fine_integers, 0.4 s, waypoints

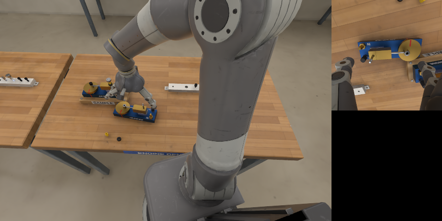R 467 149 114, 0 0 -100, 56 83 0, 152, tips 0 -90 176, 30 124 157, 0 87 178, -30 125 157. Base. Camera 7 137 720, 51 -15 -85, -28 -96 0
46684,14919,11390,9138,30055,44,15230,0,-9015,17630,3034,12430,15682,0,8721,17814,-3034,12524,15653,0,0,0

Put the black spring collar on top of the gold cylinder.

45961,15965,12120,9636,29895,-19,11873,0,-7408,17549,3034,12408,15725,0,6594,17818,-3034,12516,15662,1,0,0
